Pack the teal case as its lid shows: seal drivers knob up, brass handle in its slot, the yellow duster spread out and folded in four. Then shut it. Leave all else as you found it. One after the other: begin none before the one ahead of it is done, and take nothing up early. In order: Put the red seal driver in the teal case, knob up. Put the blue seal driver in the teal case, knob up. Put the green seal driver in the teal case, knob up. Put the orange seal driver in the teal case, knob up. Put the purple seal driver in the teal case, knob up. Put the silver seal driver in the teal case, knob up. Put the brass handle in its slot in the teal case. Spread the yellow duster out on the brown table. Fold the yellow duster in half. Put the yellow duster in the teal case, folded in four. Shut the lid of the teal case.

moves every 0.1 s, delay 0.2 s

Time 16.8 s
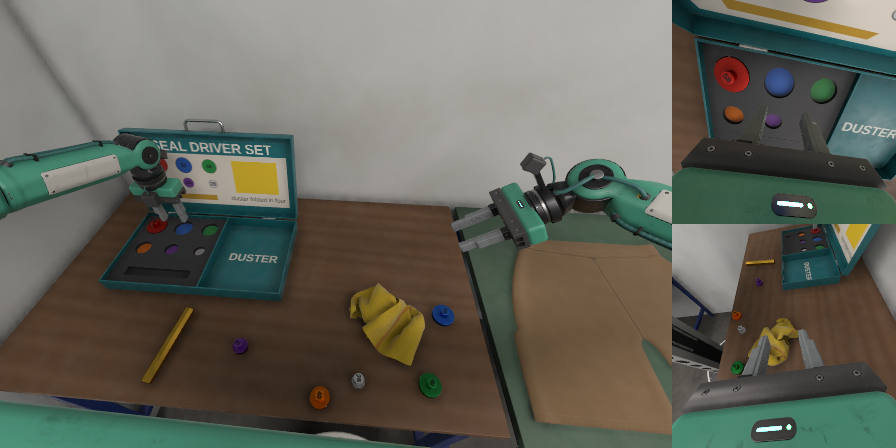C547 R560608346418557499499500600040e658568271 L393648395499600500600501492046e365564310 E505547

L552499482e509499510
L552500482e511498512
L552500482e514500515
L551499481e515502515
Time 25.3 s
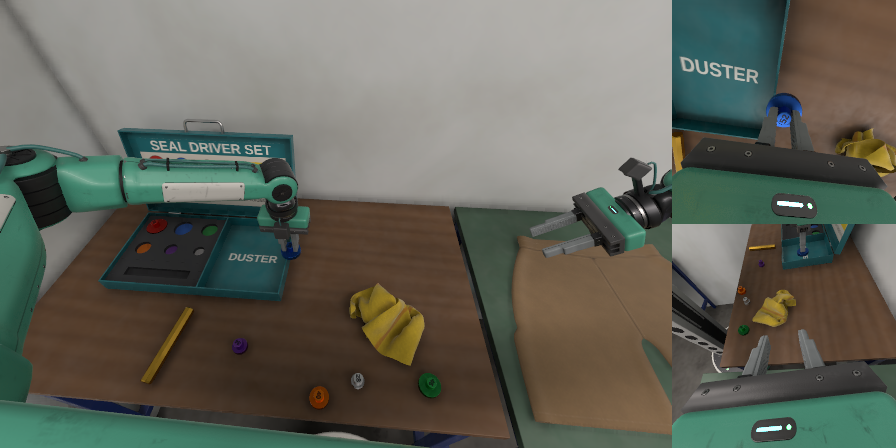C547 R597608343418557499499500600040e663565254 L471648371500600500600500492018e390566331 E505547

L449502518e480500485
L449502518e482499486
L448502519
L448502518
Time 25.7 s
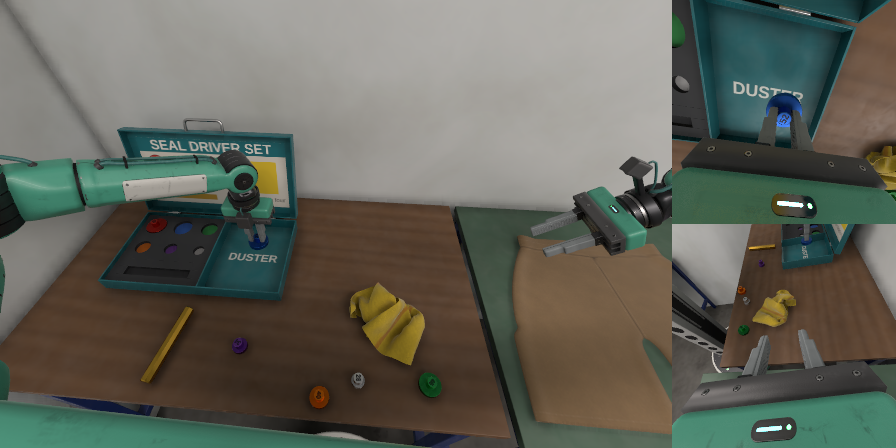C547 R597608343418557499499500600040e663565254 L448649380500600500600500492018e378565323 E505547

L449501518
L448502518
L449502518e495500495
L449501518e497500497
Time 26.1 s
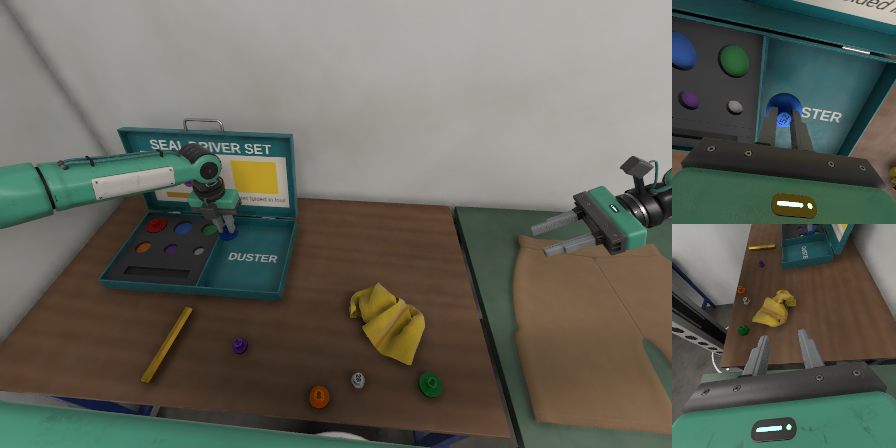C547 R597607343418557499499500600040e663564253 L428649387500600500600500492018e371565317 E505547

L449501518e499502499
L450502517
L454502516
L466505511
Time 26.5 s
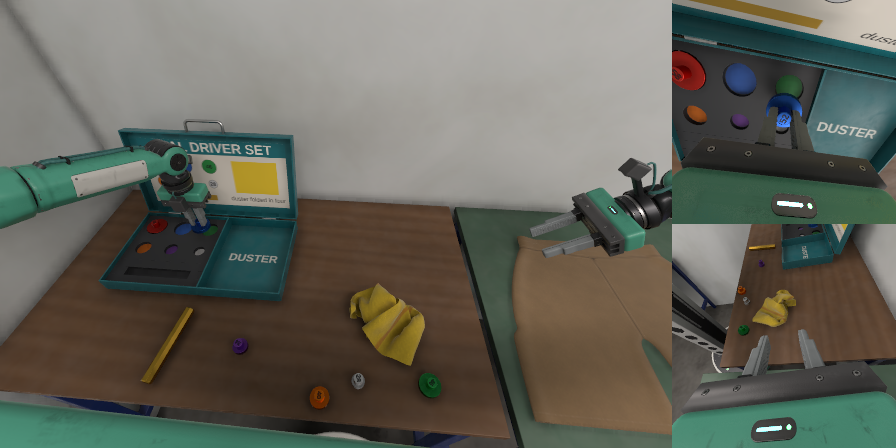C547 R597608343418557499499500600040e663565254 L403652397500600499600499492018e369566314 E505547

L480507506
L492505503
L499501500
hold
